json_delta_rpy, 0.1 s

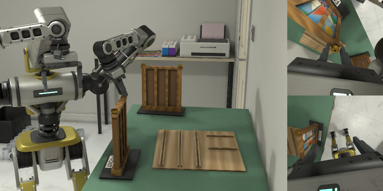R 340 30 375, 0 0 -100, 0 -100 0, 110. L 204 293 283, -3 38 -93, -99 -11 -1, 34. Base. Camera 1708 -159 762, -90 33 -30, 34 94 -1

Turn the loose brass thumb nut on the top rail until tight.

{"left": {"position": {"x": -0.5, "y": 0.1, "z": -0.2}, "rotation": {"roll": -1.7, "pitch": -0.4, "yaw": 1.6}}}
